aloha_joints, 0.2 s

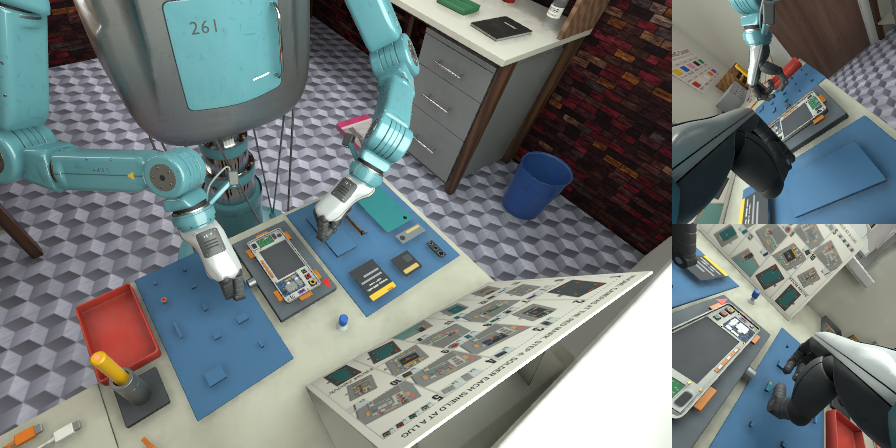R joints 10 29 -38 118 -2 -76 50, 410 -174 40, 0 0 -100, 100 -6 0, 9, tips 18 30 106, 18 64 107, 6 43 74. L joints 33 26 -50 97 60 -59 -38, 416 35 49, 4 -8 -100, -18 98 -9, 0, tips 21 -44 80, 17 -47 124, 6 -44 74. Torso joints 319. Base. Camera 761 -257 641, -47 42 -77, 58 81 9
[0.578, 0.447, -0.872, 1.686, 1.041, -1.034, -0.668, 0.00, 0.021, -0.044, 0.080, 0.017, -0.047, 0.124, 0.006, -0.044, 0.074, 0.176, 0.513, -0.661, 2.059, -0.043, -1.324, 0.874, 0.09, 0.018, 0.030, 0.106, 0.018, 0.064, 0.107, 0.006, 0.043, 0.074, 0.319, 0.000, 0.000, 0.000]

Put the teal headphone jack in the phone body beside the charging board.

[0.671, 0.442, -0.888, 1.589, 1.130, -1.128, -0.769, 0.00, 0.021, -0.044, 0.080, 0.017, -0.047, 0.125, 0.006, -0.044, 0.074, 0.175, 0.514, -0.661, 2.059, -0.042, -1.324, 0.874, 0.09, 0.017, 0.030, 0.106, 0.017, 0.064, 0.107, 0.006, 0.043, 0.074, 0.319, 0.000, 0.000, 0.000]
